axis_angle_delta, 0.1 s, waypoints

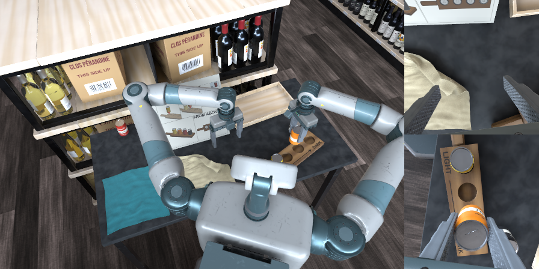R 555 -99 162, 2 -1 -100, 77 64 1, 50. L 470 189 143, 0 -1 -100, 65 -76 1, 110. Base. Camera -277 -1 1205, 56 23 -80, 29 -95 -7

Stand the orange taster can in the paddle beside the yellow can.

right position: -3.0 1.2 -0.1; rotation: 0.14 0.60 -0.79 1.0; gripper: 4.6
left position: 0.1 3.1 0.0; rotation: 0.05 0.08 1.00 5.4
base: 0.0 0.0 0.0
